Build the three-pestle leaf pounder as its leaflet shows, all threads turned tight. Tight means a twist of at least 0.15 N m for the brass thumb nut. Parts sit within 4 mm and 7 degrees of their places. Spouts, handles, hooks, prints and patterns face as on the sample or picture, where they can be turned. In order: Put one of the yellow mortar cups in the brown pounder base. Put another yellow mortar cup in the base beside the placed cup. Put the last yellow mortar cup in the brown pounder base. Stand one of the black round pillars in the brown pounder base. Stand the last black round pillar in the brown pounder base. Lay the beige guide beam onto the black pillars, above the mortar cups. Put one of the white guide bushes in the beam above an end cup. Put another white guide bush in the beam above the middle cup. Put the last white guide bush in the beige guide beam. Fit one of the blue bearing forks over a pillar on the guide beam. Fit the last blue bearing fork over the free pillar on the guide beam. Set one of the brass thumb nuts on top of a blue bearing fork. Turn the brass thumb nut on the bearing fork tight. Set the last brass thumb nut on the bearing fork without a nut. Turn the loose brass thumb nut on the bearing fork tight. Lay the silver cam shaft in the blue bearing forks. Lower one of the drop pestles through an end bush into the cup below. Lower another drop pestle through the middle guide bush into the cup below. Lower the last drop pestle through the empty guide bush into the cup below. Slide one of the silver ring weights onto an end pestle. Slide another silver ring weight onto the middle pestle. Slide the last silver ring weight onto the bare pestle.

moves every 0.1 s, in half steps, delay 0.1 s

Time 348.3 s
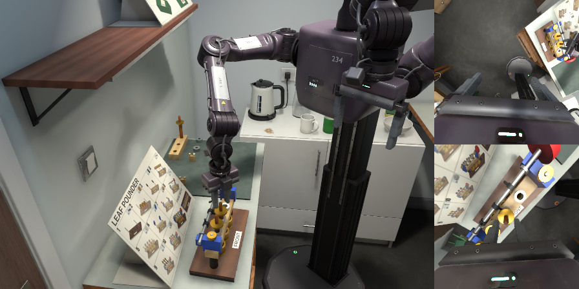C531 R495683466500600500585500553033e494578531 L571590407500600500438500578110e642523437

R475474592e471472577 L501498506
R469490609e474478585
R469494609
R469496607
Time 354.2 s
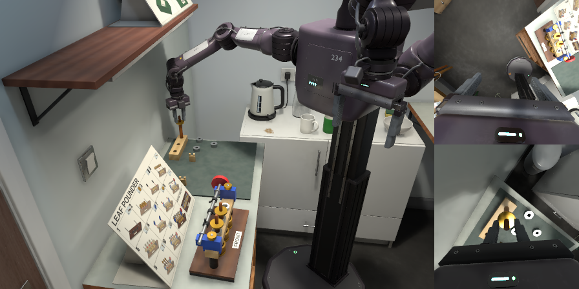C531 R444695637500600501585500553033e508587621 L571589408500600500438500578110e641522437

hold
hold
hold
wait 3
R504486501
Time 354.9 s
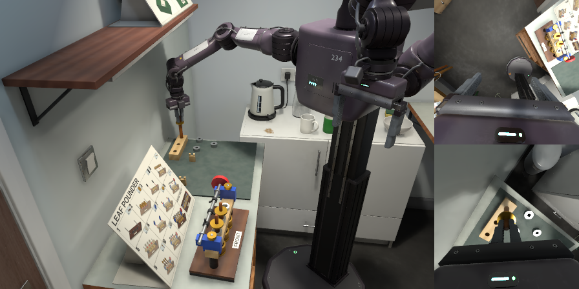C531 R444695637500600500585500553011e508587621 L571589408500600500438500578110e641522437

R504474501
R502458500
R502444498
R506428489
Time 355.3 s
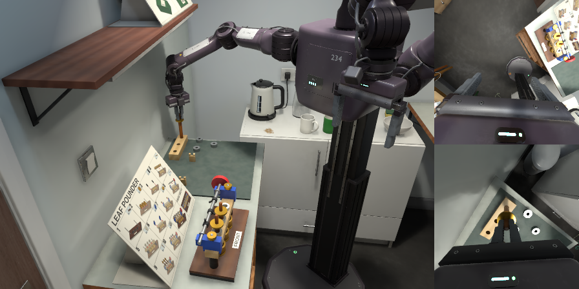C531 R444690637500600501585500553011e510587622 L571589408500600500438500578110e641522437

R505418475
R504436442
R504462410
R506478394
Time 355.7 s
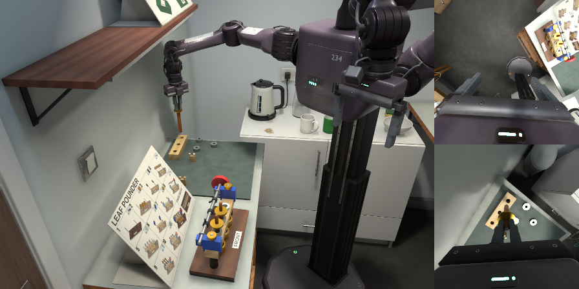C531 R444675631500600501585500553011e515586627 L571589408500600500438500578110e641522437

R509486392
R513492393498500500500
R514496395
R518496396
